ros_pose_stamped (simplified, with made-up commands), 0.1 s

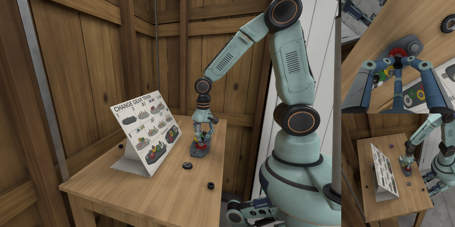R 316 14 68, 0 0 -100, 96 28 0, 17, tips 0 -17 146, 14 8 146, -15 9 146. Base. Camera 215 718 404, 33 -90 -29, -94 -34 -2
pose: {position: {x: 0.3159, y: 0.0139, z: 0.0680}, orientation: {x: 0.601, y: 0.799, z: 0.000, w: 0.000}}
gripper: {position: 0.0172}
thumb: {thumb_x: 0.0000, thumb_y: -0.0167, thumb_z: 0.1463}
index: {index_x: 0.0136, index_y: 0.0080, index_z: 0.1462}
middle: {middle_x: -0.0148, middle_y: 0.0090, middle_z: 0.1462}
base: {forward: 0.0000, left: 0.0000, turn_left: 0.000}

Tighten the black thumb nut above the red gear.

pose: {position: {x: 0.3155, y: 0.0128, z: 0.0681}, orientation: {x: 0.767, y: 0.641, z: 0.000, w: 0.000}}
gripper: {position: 0.0027}
thumb: {thumb_x: 0.0000, thumb_y: -0.0061, thumb_z: 0.1416}
index: {index_x: -0.0003, index_y: 0.0005, index_z: 0.1385}
middle: {middle_x: -0.0030, middle_y: -0.0004, middle_z: 0.1392}
